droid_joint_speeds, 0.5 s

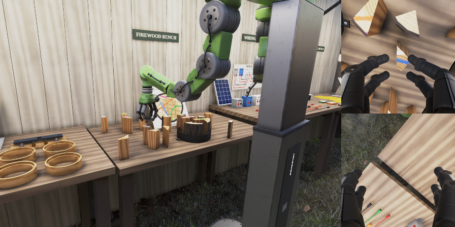R joints 62 -13 73 54 118 151 20, 276 -569 252, 0 0 -100, 81 58 0, 126, tips 18 -74 147, 18 74 147, -18 74 147, -18 -74 147. L joints 1 5 32 70 129 137 42, 528 204 154, -1 -1 -100, -8 100 0, 33, tips 19 24 146, 18 -24 146, -18 -24 146, -18 25 147. Torso joints 805. Base. Camera -432 888 484, 72 -65 -25, -66 -75 2

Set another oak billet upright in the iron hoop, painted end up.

[0.00, 0.00, 0.00, 0.00, 0.00, 0.00, 0.00, 0.00, 0.000, 0.000, 0.000, 0.000, 0.000, 0.000, 0.000, 0.000, 0.000, 0.000, 0.000, 0.000, 0.03, 0.03, -0.06, -0.01, 0.05, -0.07, 0.10, 0.74, 0.000, 0.000, 0.000, 0.000, 0.000, 0.000, 0.000, 0.000, 0.000, 0.000, 0.000, 0.000, 0.000, 0.000, 0.000, 0.000]
